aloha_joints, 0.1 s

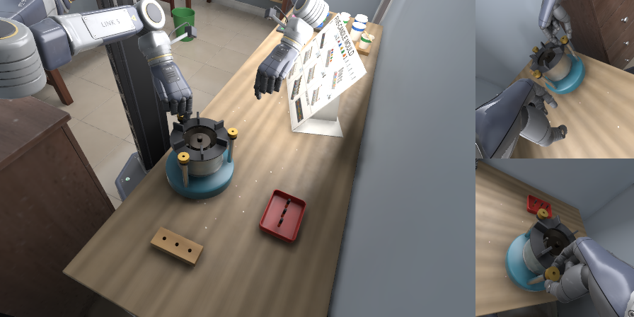R joints 13 90 -99 127 50 -96 112, 342 -13 169, 0 0 -100, 100 5 0, 10, tips 15 29 124, 15 64 125, 7 45 62, -10 42 56, -22 42 51. L joints 80 90 -92 108 118 -64 -53, 385 235 191, 0 0 -100, -26 97 0, 21, tips 15 -22 125, 15 -72 125, 7 -43 74, -10 -40 66, -21 -39 60. Torso joints 589. Base. Camera 847 -221 649, -48 41 -77, 55 83 10
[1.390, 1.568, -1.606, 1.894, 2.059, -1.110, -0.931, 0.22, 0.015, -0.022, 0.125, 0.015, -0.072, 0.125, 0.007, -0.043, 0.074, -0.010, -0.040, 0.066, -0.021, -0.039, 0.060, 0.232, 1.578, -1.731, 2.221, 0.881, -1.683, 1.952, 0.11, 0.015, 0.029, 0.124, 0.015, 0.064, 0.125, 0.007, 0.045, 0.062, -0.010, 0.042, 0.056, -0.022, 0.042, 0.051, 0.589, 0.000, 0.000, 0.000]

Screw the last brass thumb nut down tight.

[1.390, 1.569, -1.606, 1.895, 2.059, -1.110, -0.930, 0.22, 0.016, -0.021, 0.125, 0.015, -0.072, 0.125, 0.006, -0.044, 0.074, -0.010, -0.040, 0.066, -0.021, -0.039, 0.060, 0.205, 1.574, -1.722, 2.206, 0.897, -1.728, 1.993, 0.00, 0.018, 0.049, 0.117, 0.019, 0.044, 0.117, 0.007, 0.045, 0.062, -0.010, 0.042, 0.056, -0.022, 0.042, 0.050, 0.589, 0.000, 0.000, 0.000]
